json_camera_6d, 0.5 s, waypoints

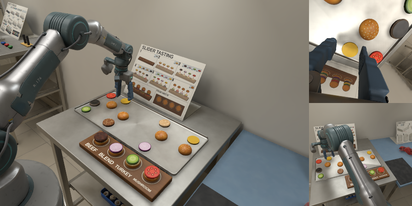R -189 -46 1186, -15 82 55, -89 -36 28, 60. Base. Camera 648, 6 -85 -52
{"arm": {"position": [-0.189, -0.046, 1.186], "rotation": [-0.428, 0.444, -0.787, -0.890, -0.356, 0.283], "gripper": 0.060}, "base": [0.000, 0.000, 0.000]}

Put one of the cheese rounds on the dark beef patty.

{"arm": {"position": [-0.195, -0.019, 1.205], "rotation": [-0.428, 0.444, -0.787, -0.890, -0.356, 0.283], "gripper": 0.060}, "base": [0.000, 0.000, 0.000]}
